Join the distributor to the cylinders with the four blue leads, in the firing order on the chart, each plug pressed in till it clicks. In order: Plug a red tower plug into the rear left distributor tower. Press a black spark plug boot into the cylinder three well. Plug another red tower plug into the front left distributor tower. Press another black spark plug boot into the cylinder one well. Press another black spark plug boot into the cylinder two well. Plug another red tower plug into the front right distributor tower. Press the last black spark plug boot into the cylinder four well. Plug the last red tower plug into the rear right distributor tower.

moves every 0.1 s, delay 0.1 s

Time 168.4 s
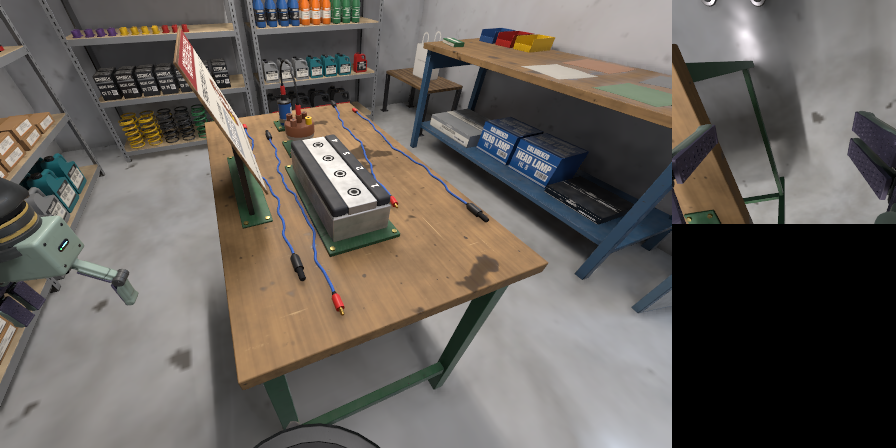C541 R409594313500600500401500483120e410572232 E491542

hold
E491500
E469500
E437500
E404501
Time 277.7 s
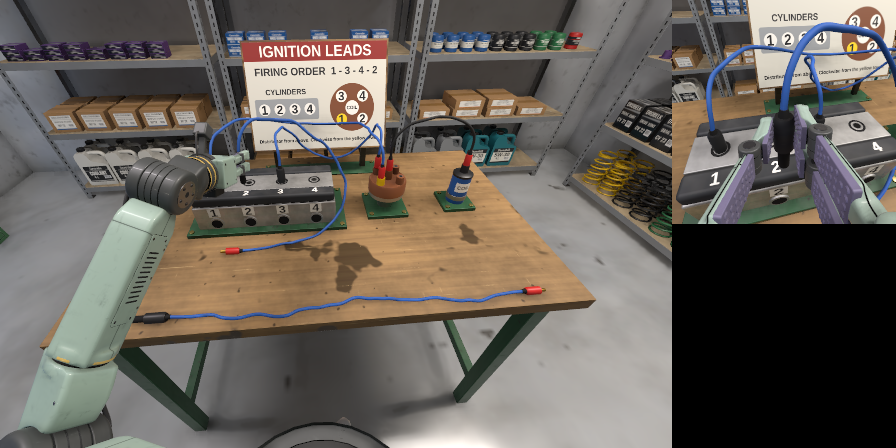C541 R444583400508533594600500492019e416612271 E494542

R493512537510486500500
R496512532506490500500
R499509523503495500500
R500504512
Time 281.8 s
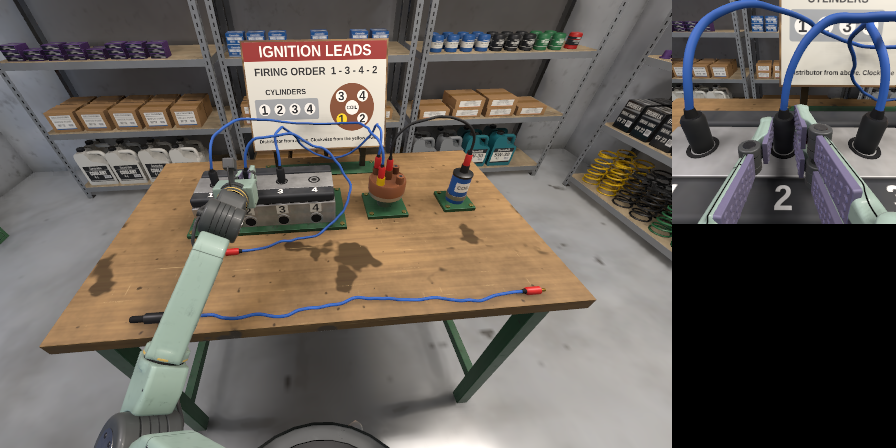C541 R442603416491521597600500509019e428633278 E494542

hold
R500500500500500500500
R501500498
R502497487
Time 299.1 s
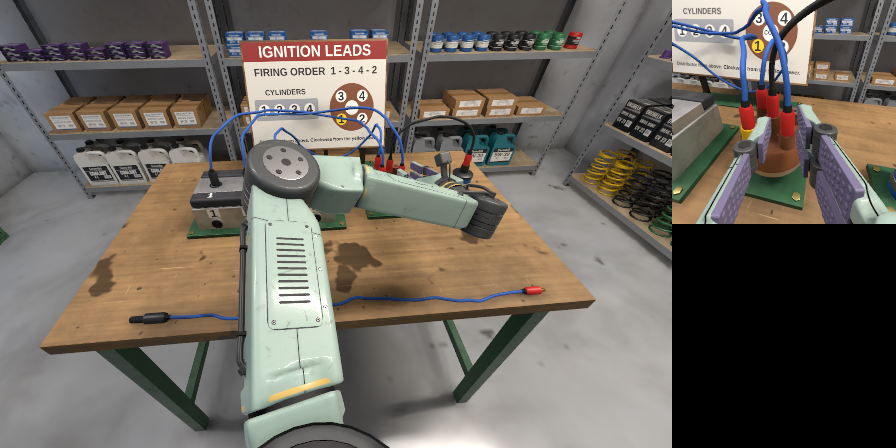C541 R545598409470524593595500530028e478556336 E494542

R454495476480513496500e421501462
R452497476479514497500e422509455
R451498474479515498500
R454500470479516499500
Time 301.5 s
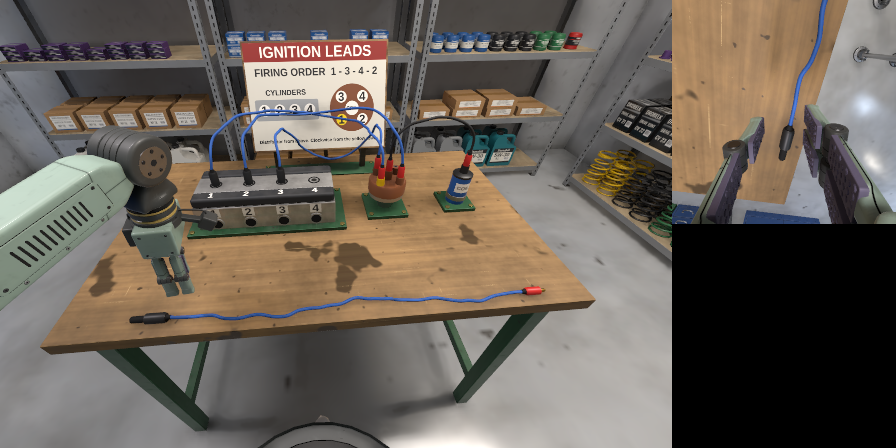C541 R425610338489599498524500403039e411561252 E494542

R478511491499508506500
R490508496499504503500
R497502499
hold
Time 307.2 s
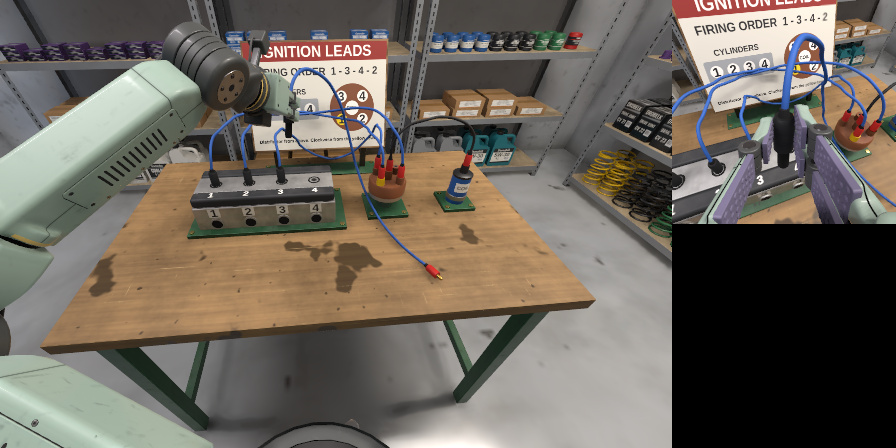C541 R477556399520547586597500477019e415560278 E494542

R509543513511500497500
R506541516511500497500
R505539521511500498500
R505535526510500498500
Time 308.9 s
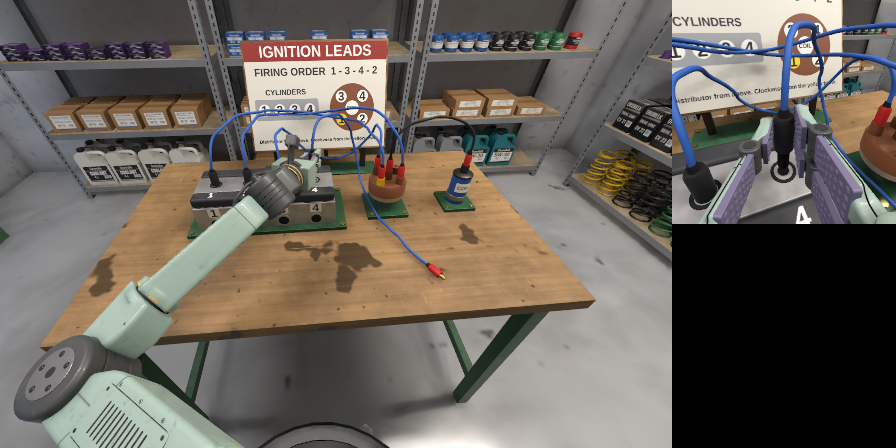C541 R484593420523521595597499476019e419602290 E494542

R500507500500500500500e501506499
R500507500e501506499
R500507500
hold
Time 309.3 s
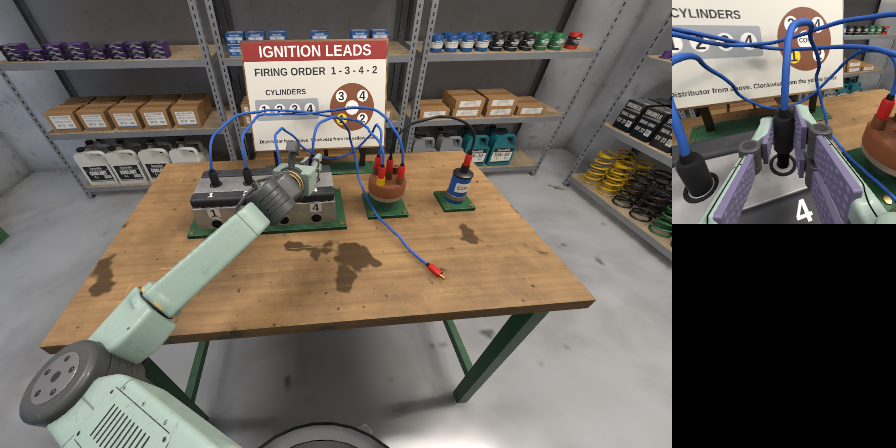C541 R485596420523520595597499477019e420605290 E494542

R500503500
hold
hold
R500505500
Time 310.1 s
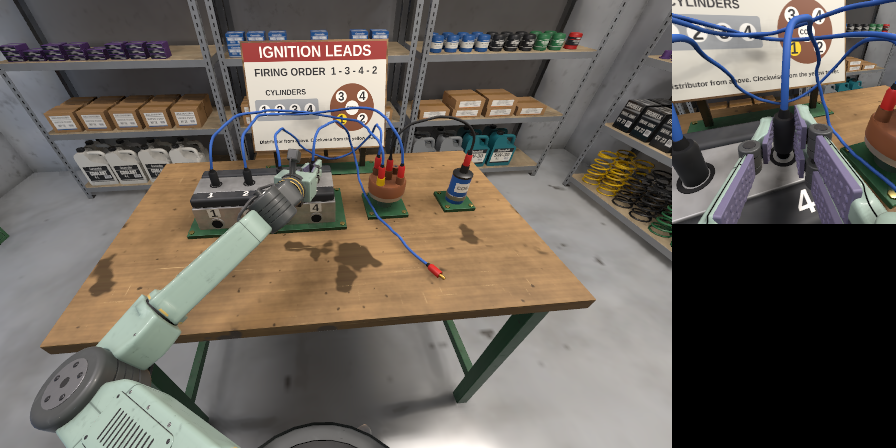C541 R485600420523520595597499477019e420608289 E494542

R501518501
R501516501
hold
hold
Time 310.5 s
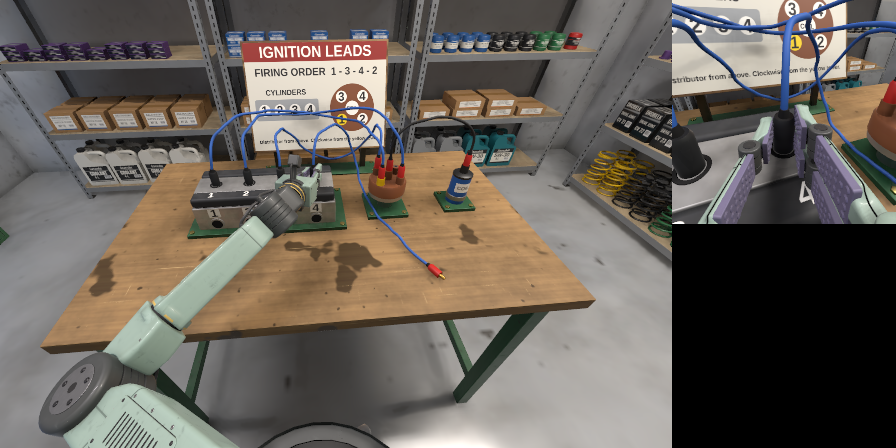C541 R485603420523520595597499477019e421611289 E494542

hold
R500505501498500500500
R500501500499500500500e498494500
R500499500
R500497500
hold
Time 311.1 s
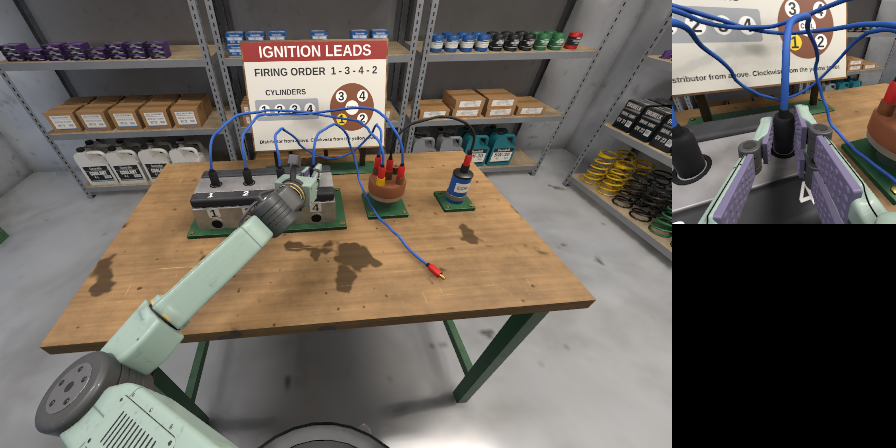C541 R485603420523520595597499477019e421610288 E494542

hold
R500498500
R500499500501500500510
R500500500501500500509
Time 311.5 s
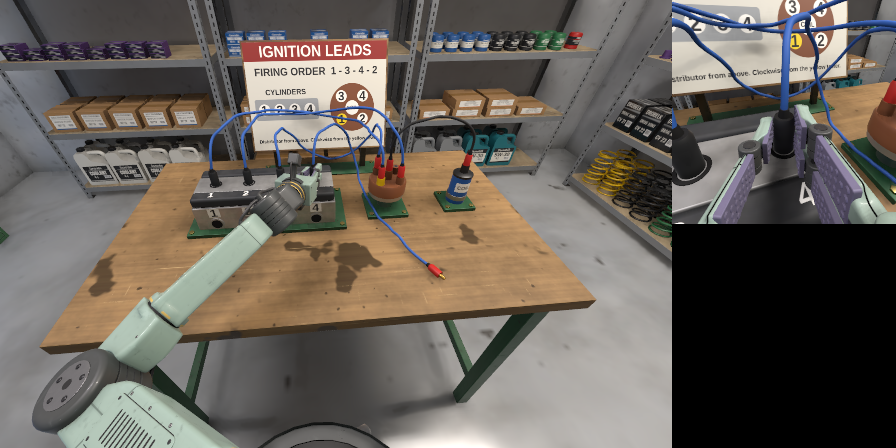C541 R485603420523521595597499477019e421609289 E494542

hold
R500501500
R499500498
R497498489
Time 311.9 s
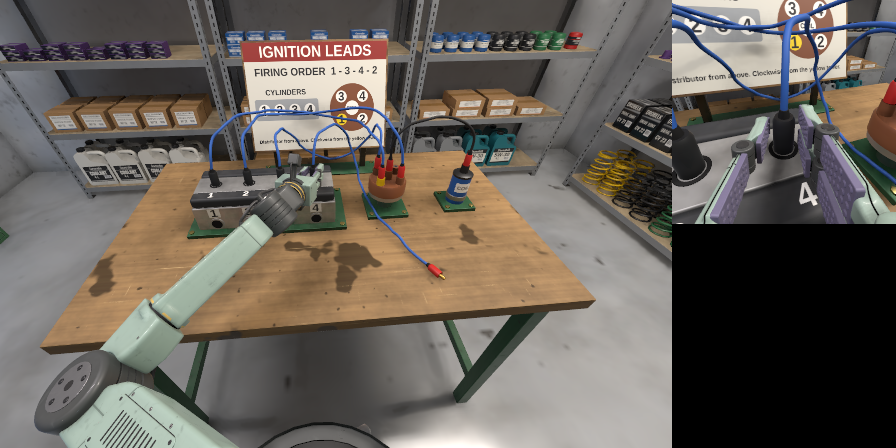C541 R485603420523521595597499477028e421610288 E494542

R496496479499500500512
R500494474495498502500e491489488
R505494474491495503500e492478497
R511496479487492503500
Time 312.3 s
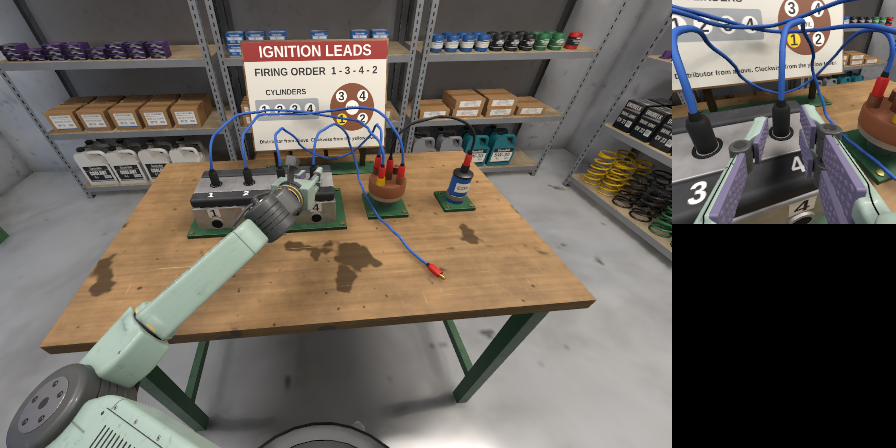C541 R484601411520525595598500479035e418608284 E494542

R516497483483491503500
R521499486481490502500
R522500486480489502500
R525501484478488501500e519458541
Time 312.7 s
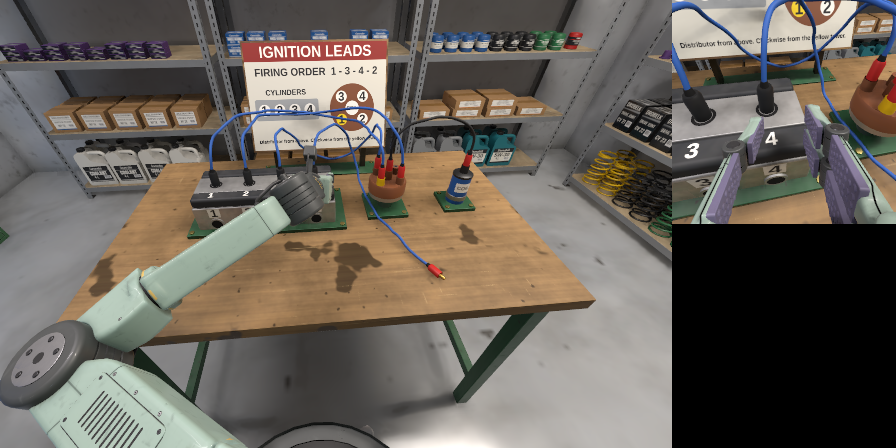C541 R491600403506548587600500493040e419595292 E494542

R527502482477488500500
R527503482477489499500
R526504482479489499500
R520505486484491499500
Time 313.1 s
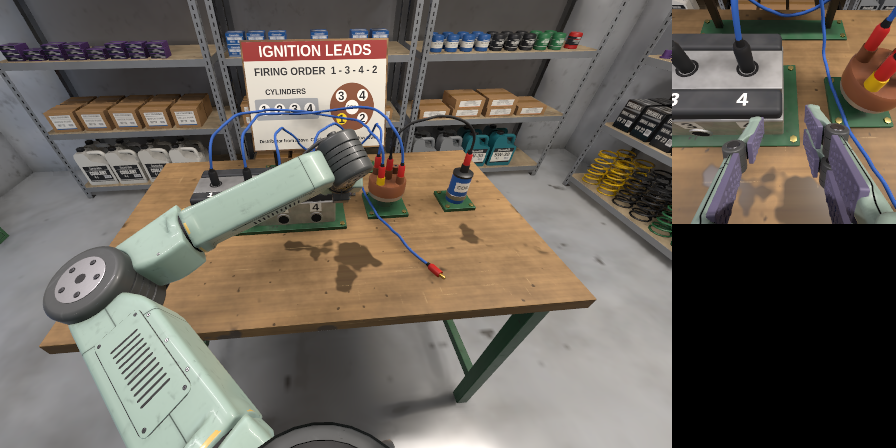C541 R502601396494574567600499510040e429579309 E494542

R513503490490495499500
R507502495495498499500
R502501499498499500500
hold
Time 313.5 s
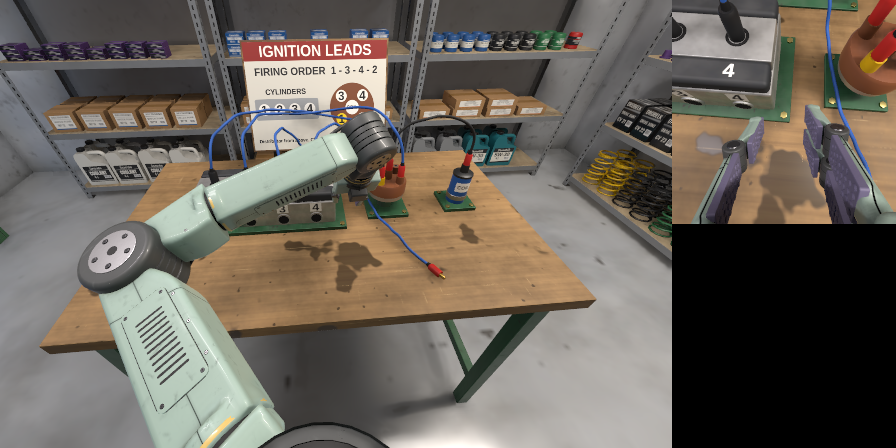C541 R507602392490582556599500517040e436575316 E494542

hold
hold
B500495500
B499486500
B498476500
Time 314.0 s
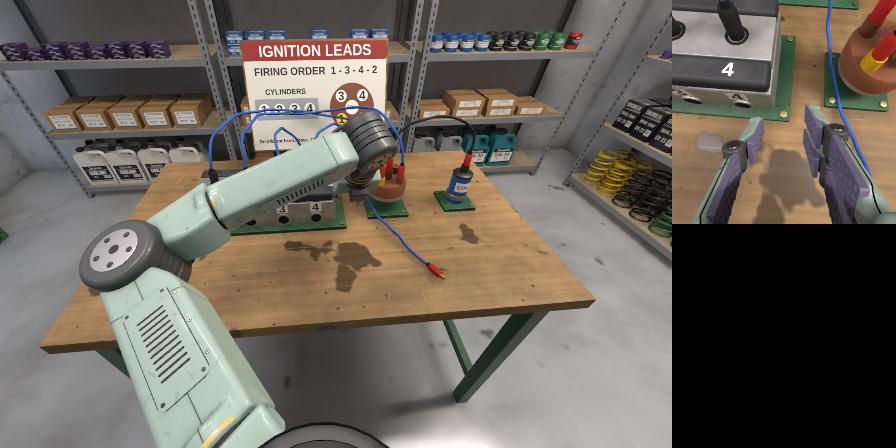C541 R507602392490582556599500517040e436575317 E494542

B498470500
B498468500
B499469501
B499475501
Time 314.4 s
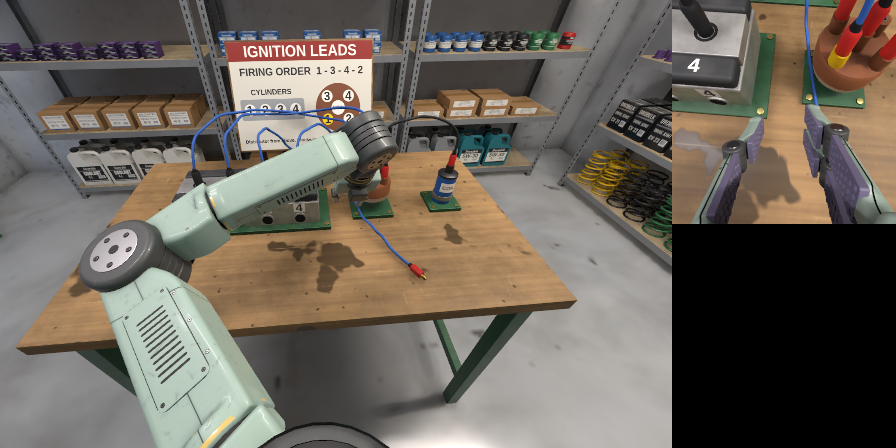C541 R507602392490582556599500517040e436575317 E494542

B499484500
hold
hold
hold
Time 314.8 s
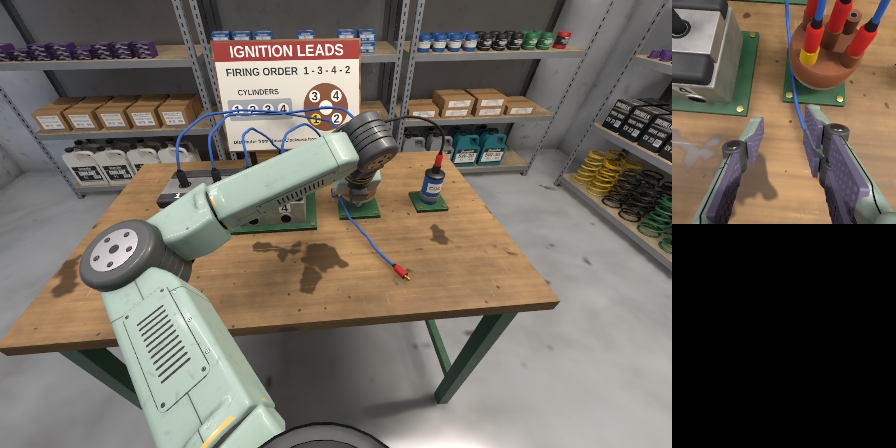C541 R507602392490582556599501517040e436575317 E494542

hold
hold
hold
hold
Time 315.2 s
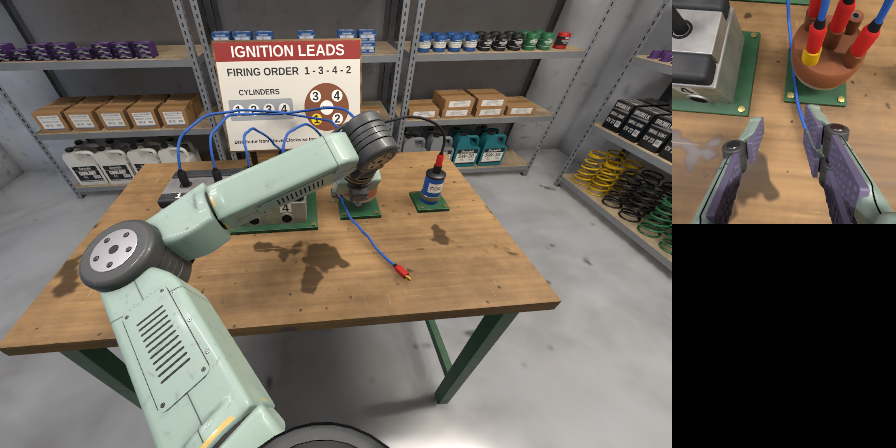C541 R507602392490582556599500517040e436575317 E494542

R509504493494496498500
R519508486486492497500e518487515
R527511480480489495500e524471516
R531511476476487493500e527471516
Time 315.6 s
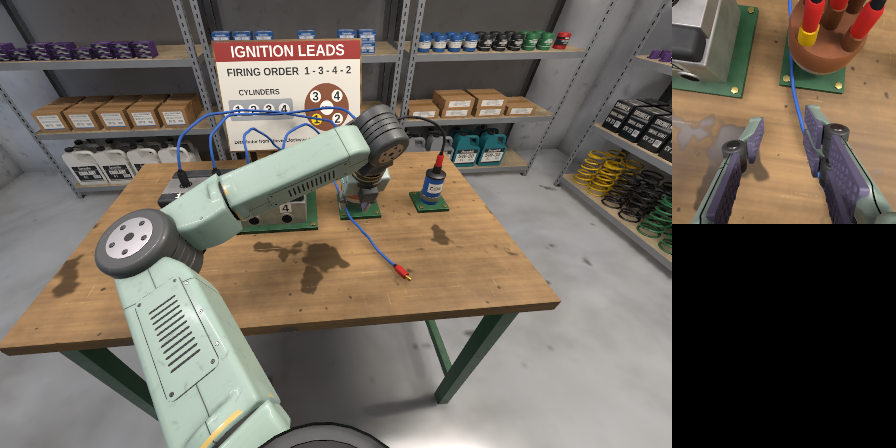C541 R512605388489589543597500525040e440573320 E494542

R532509475474485491500e527478515
R532508477475485489500e523484512
R530507478476486488500e518493510
R527508479478487488500e513508510
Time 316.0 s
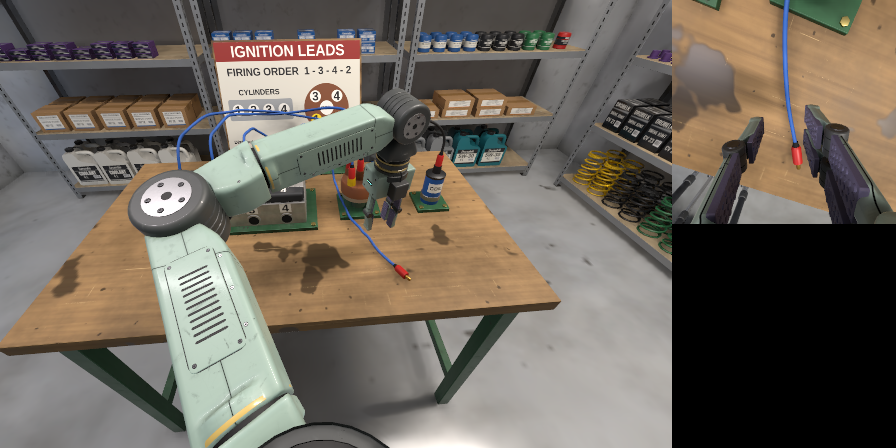C541 R526609377497600506589500546040e451563326 E494542

R522510484483489489500
R515512489488493492500
R508507494494497496500
hold
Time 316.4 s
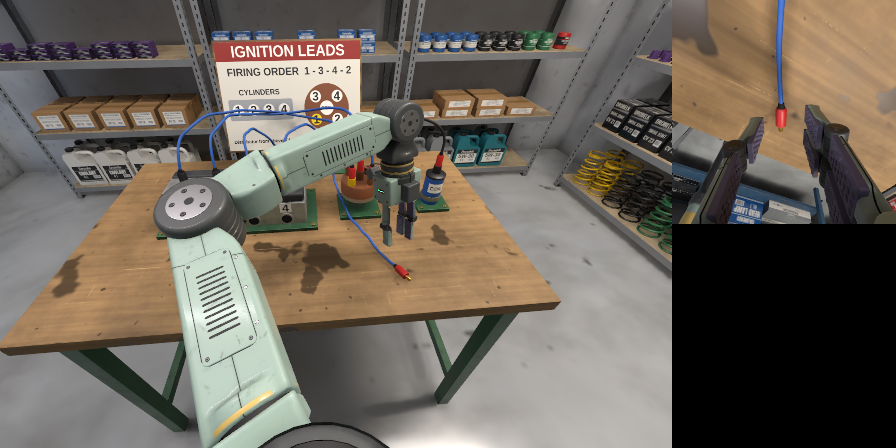C541 R535613371511598483582500558040e455567329 E494542

R500500500
hold
hold
hold
R501511496
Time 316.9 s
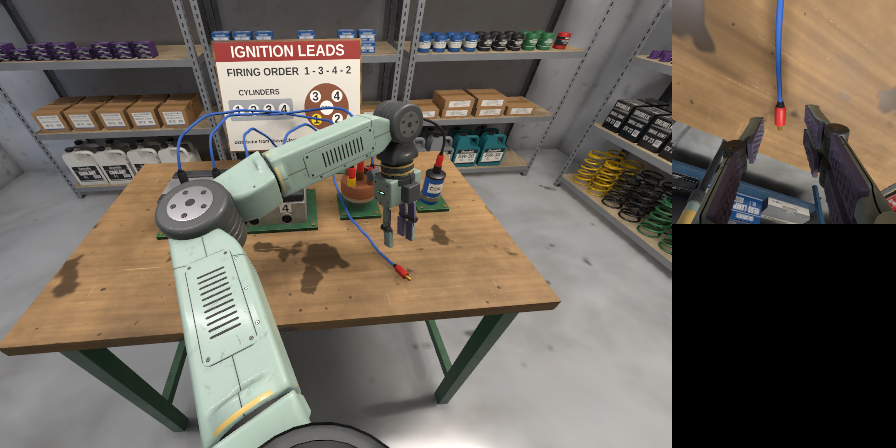C541 R535613371512598483582500558040e455568330 E494542

R503523491500501500500
R504529489500502500500
R504528490500502499500
R503522492
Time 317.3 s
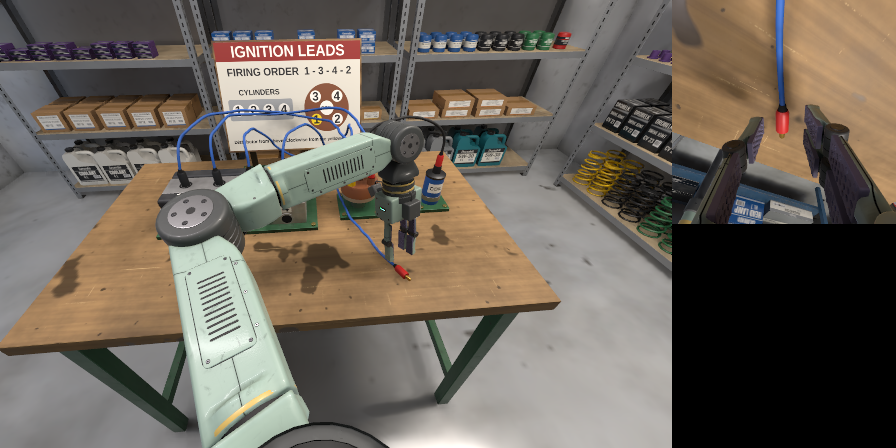C541 R536623367511598483583500556040e453572329 E494542

R502517495500501500500
R502514497
R502512498
R501507499
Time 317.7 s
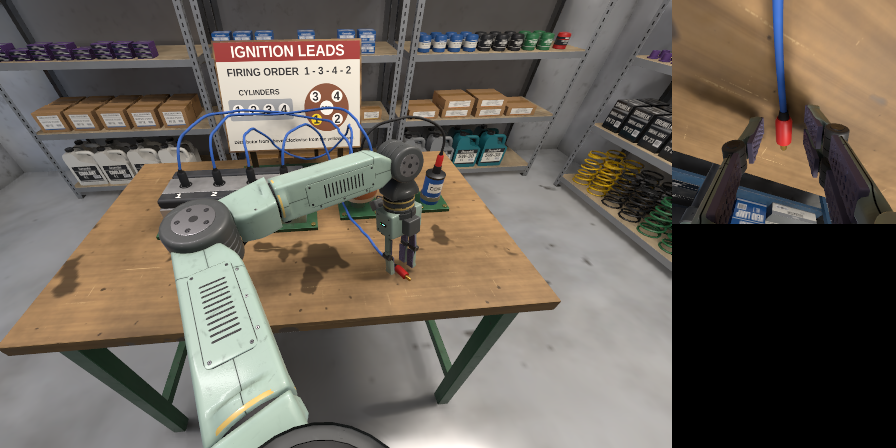C541 R537630365512598483584500555040e453576329 E494542

hold
hold
R500500500500500500460
hold
hold
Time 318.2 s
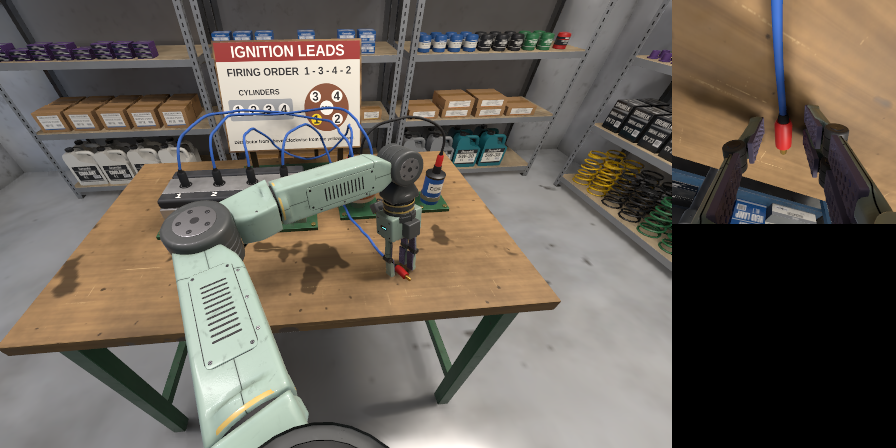C541 R537632365512598483583500555037e453577329 E494542

hold
hold
hold
hold
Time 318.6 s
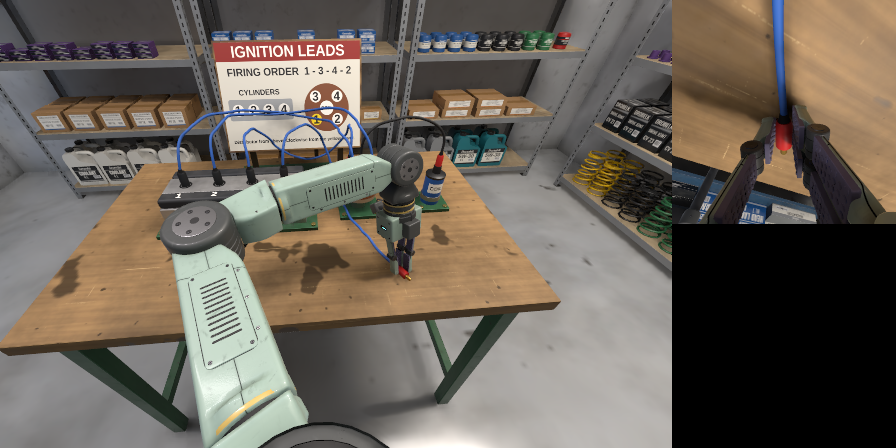C541 R537632365512598483583500555016e453577329 E494542

hold
hold
hold
hold
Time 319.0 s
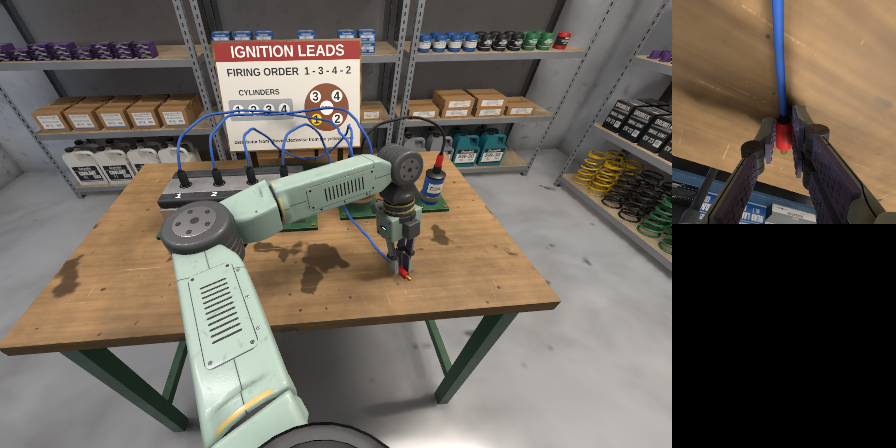C541 R537632365512598483583500555015e453577329 E494542

hold
R500487500
R500472500
R499460502501499501500
R499452504502498502500
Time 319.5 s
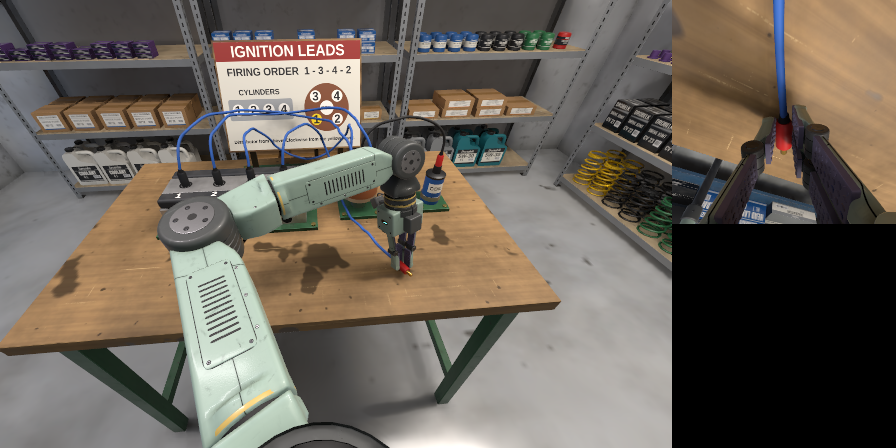C541 R537626365512598483583500555015e453574329 E494542

R499450506503498502500e509473500
R500448507504498503500e510473499
R499448509505497504500
R499448510506497505500
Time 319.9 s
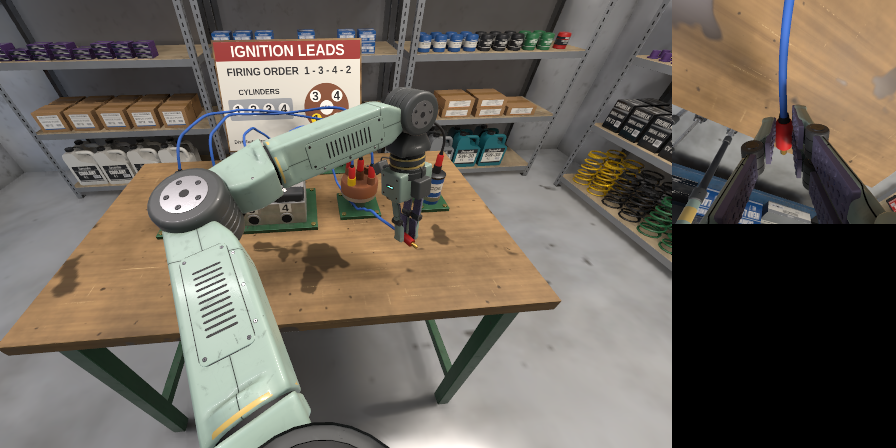C541 R537604367509599488582499558015e456562329 E494542

R499449511507496506500
R499451513510495508500
R499456516513494511500
R500463519515493513500
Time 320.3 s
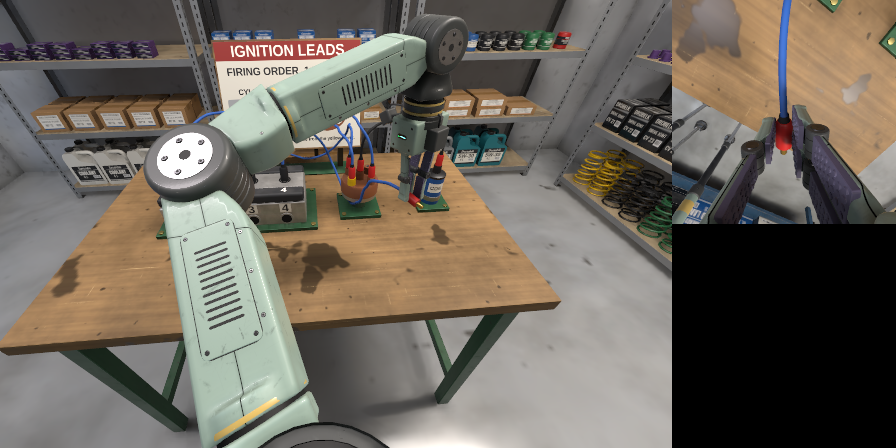C541 R536581373500600499578500563015e463546327 E494542

R502476523517492515500
R504490527517492516500
R506504533517493516500
R508513539517494517500
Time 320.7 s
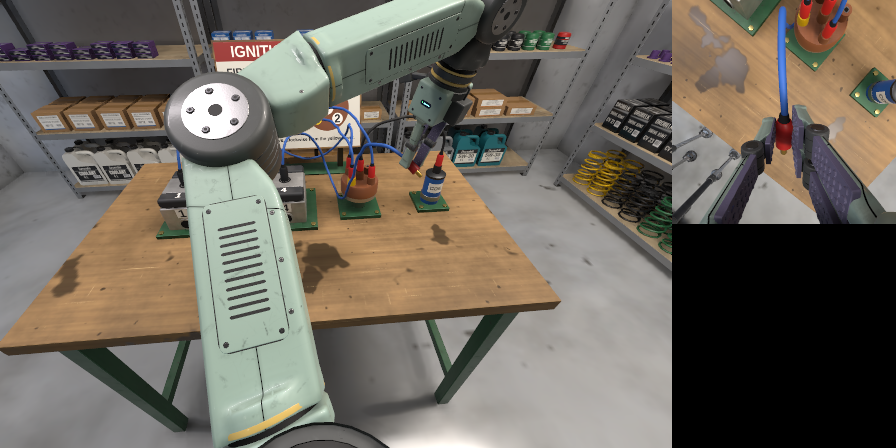C541 R537570382478596520570501571015e475534325 E494542

R509520542516494517500
R510524545516494518500
R509527547515495518500
R507527547515496518500
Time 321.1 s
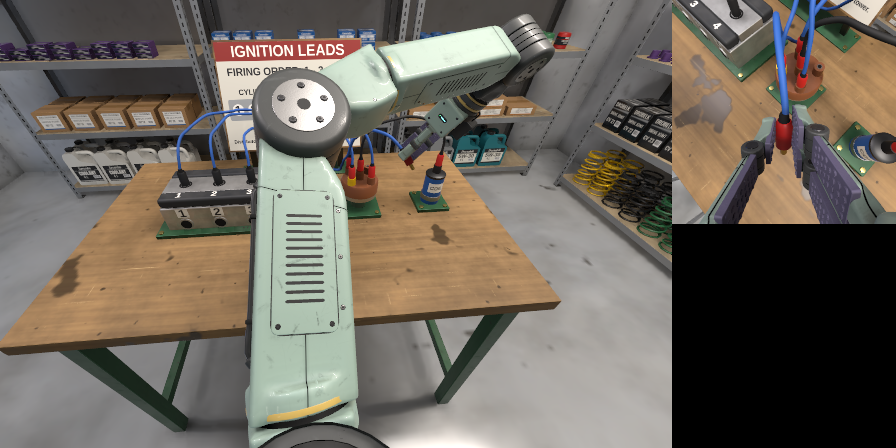C541 R541577400452580537562501578015e494536329 E494542

R503526546515495518500
R498522541514495519500
R490517536513496520500
R483511529513496520500
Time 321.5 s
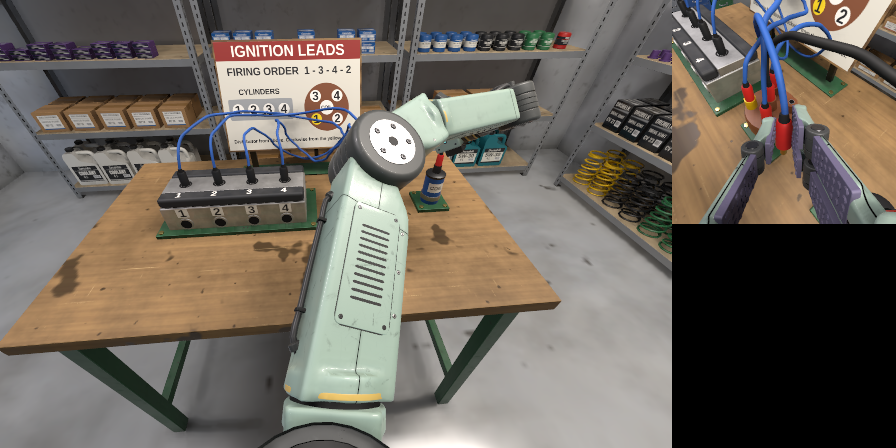C541 R542587420430555545555500584015e515549334 E494542

R474506523512496518500
R469504518510496516500
R471505513506497511500
R479505509502499506500
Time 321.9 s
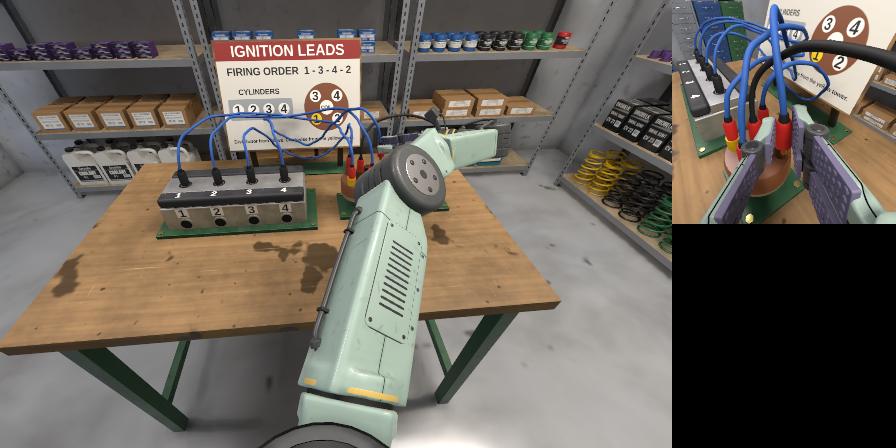C541 R531589430416526547549499587015e521559336 E494542

R489503505
R497501501500500500500
hold
hold
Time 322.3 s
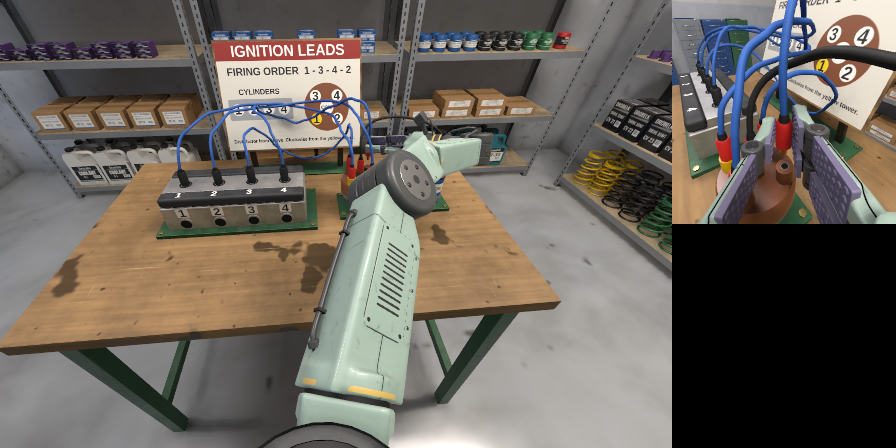C541 R526590432414521547548500588015e520561337 E494542

hold
hold
hold
hold
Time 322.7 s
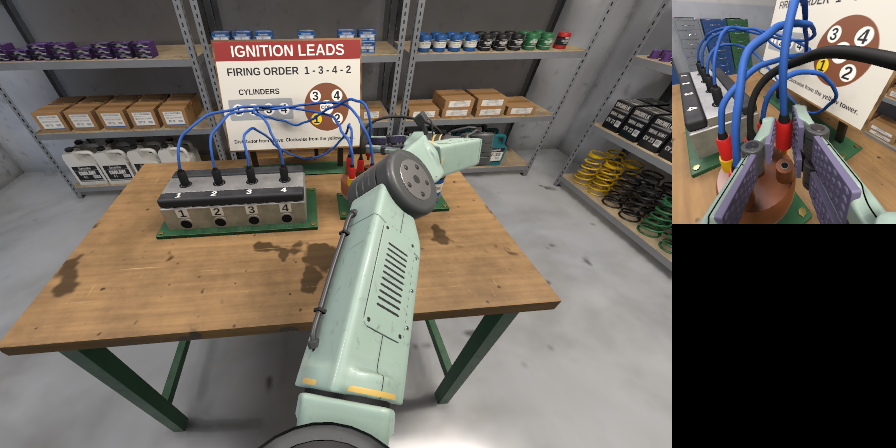C541 R526590432414521547548500588015e520561337 E494542

hold
hold
R500501501
R500507501
